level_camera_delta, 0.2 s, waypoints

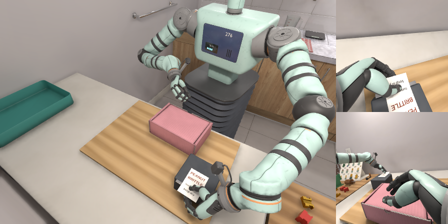R 88 449 593, 65 49 -58, -57 -20 -80, 13, tips 13 26 105, 18 52 105, 3 52 105. L 71 508 218, -39 60 70, 46 -53 71, 12, tips 13 -25 104, 18 -50 105, 4 -50 105. Base. Camera 600, 1 67 74, 100 -2 0

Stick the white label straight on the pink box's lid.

R500500500500500500499t500500500i500500500m500500500 L500497500500500500494t499498500i500504500m500504500 B500500500
